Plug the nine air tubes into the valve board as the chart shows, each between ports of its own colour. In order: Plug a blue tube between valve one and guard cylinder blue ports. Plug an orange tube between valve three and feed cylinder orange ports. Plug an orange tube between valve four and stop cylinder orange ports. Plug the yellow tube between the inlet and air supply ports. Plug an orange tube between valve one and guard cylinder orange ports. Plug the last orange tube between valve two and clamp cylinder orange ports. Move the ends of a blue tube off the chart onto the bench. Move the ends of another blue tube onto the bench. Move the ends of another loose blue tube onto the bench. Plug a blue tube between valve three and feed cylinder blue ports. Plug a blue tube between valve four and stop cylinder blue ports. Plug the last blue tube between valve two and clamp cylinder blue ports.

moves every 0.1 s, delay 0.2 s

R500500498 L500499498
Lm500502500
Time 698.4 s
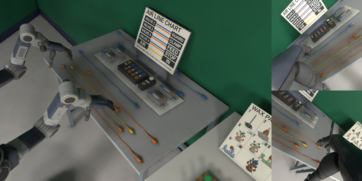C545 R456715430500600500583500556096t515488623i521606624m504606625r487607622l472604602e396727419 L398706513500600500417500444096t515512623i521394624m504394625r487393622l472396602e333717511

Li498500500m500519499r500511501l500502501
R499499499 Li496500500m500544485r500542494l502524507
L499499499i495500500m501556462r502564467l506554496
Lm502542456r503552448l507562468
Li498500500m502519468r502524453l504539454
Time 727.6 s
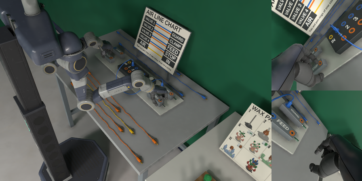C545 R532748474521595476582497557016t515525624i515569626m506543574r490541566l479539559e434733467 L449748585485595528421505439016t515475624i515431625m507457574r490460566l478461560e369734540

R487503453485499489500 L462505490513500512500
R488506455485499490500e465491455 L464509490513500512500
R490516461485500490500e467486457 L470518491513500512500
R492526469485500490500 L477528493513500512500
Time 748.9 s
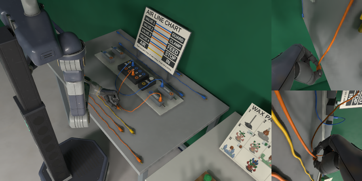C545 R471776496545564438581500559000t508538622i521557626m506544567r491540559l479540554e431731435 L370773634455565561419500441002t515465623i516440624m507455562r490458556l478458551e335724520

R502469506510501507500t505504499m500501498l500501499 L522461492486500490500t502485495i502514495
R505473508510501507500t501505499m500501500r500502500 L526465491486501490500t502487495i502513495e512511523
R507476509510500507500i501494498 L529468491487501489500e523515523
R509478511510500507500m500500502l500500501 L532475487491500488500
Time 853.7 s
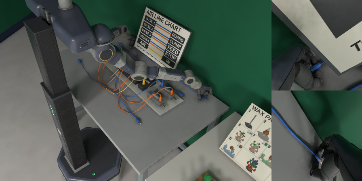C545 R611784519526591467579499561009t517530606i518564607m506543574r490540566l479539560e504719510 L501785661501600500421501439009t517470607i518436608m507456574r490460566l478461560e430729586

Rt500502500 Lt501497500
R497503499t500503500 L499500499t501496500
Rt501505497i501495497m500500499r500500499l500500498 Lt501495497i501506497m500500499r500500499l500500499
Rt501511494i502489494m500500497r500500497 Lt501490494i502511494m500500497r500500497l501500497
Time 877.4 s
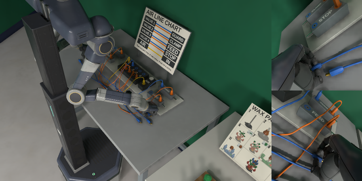C545 R519784485500600500580500560003t518534606i519560608m507545563r490543556l478542551e425720467 L413784626500600500420500440004t517467607i519441608m507456569r490459561l478461556e367719541

Rt500496500i500505500 L500500500t500504500i499496499
Rt500493501i499507500m500499503r500499502l500499501 Lt500508501i499492500m500500501r500500501l500500501
Rm500499507r500500504l500499503 Lt500505500m500500503r500500502l500500502
Rt499495500m500499508r500499504l500499503 Lt500503499m500500504
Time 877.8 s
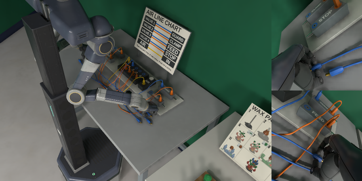C545 R519784485500600500580500560008t518531607i519564608m507545563r490543556l478542551e425720467 L413784626500600500420500440009t517471607i518437608m507456569r490459562l478461556e367719541

Rt499498499m500499507l501499505 Lr500500502l501500502
Rm499500505r500497504l500500503 Lr500500502
R500497500r500498504l500500503 L500497500m499500501
R499492500r500499504l500500502 L500491500l500500501
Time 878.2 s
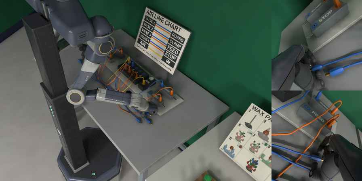C545 R519784485500600500580500560015t517526606i518568608m507543572r490542560l478540556e425720467 L413784626500600500420500440016t517475606i517432608m507456573r490460564l479461558e367719541

R499483500i499500500m500500501r500500502 L500483500r500500501
R500473500r500500502 L500474500
R503466502l501500501 L502466502
R508462505 L506461505
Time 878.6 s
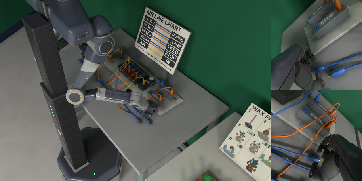C545 R519780485500600500580500560016t517526606i517568608m506544574r490540565l478540558e424720467 L413780626500600500420500440016t517475606i517432608m506456574r490460566l479461559e366719540

R512460509l500499501 L512461509
R515461512l500499501 L515462512
R514468512 L515467511
R511477508 L511477508
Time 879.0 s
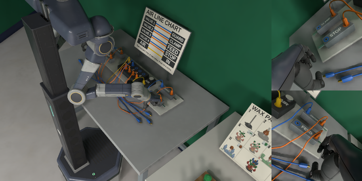C545 R522763487500600500580500560015t517526606i517568608m506543574r490540566l479540559e427722468 L416764628500600501420501440016t517475606i517431608m506456574r490460566l479461559e369720542

R506487504 L505487505
R501495501
hold
L499499499
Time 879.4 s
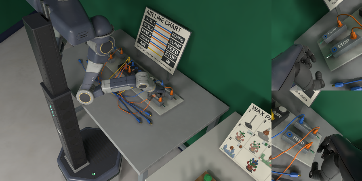C545 R528753491500600500580500560015t517526606i517568608m506543574r490540566l479539560e436726473 L421753632500600500420500440016t517475606i517431608m506456574r490460566l479461559e375725549

hold
L500500500t500501502i500499502
Lt500506509i498492510
Lt502519517i498478517
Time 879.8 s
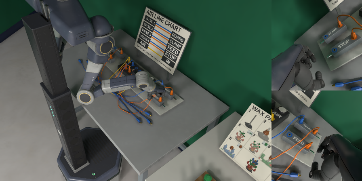C545 R527752491500600500580500560015t517526606i517568608m506543574r490540566l479539560e436726473 L421753632500600500420500440016t517475606i517431608m506456574r490460566l479461559e375725549

Lt498530515i498470513
Lt498530508i500476506
Li501488500
Lt499508499i501494499
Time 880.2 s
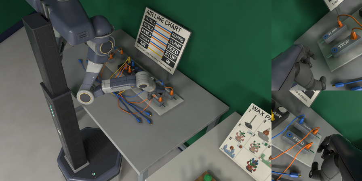C545 R527752491500600500580500560015t517526606i517568608m506543574r490540566l479539560e436726473 L421753632500600500420500440053t517498624i514404625m506456574r490460566l479461559e375725549

Lt499503499
hold
Rt500499501i500501501
Rt501495508i499508509
Rt502482516i498521516
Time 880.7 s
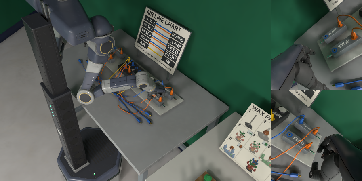C545 R527753491500600500580500560015t517526606i517568608m506543574r490540566l479539560e436726473 L421753632500600500420500440071t515512623i515395624m506456574r490460566l479461559e375725549

Rt499470516i498528515
Rt500471509i500527506
Rt498479502
Rt498491499i500507498
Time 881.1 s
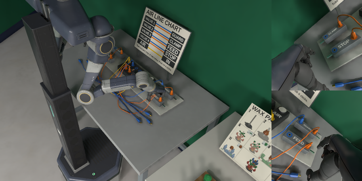C545 R527753491500600500580500560058t517498624i515598625m506543574r490540566l479539560e436726473 L421753632500600500420500440072t515512623i515395624m506456574r490460566l479461559e375725549

Rt498496499
hold
R501499501t499508501i500488502
R504496504501500498500t500516501i500481502
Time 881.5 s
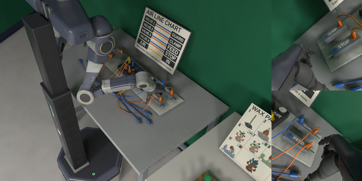C545 R527753491500600500580500560071t515489623i515605623m506543574r490540566l479539560e436726473 L421753632500600500420500440072t515512623i515395624m506456574r490460566l479461559e375725549

R509493509503500496500t500515501i500483502
R516489517505500494500t500512500i500487500
R521486522506500492500t500513500i500488500
R523485524507500492500t500514500i500489500
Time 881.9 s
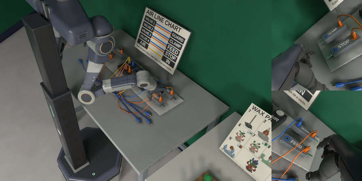C545 R531750494504600503580495560047t515503624i515587626m506543574r490540566l479539560e437726474 L421753632500600500420500440072t515512623i515395624m506456574r490460566l479461559e375725549

R524484525507500491500t500512500i500488500
R524484525507500491500t500510500i500495500
R521486521506500492500t500509500i500494500
R515489515505500494500t501503499i501493499
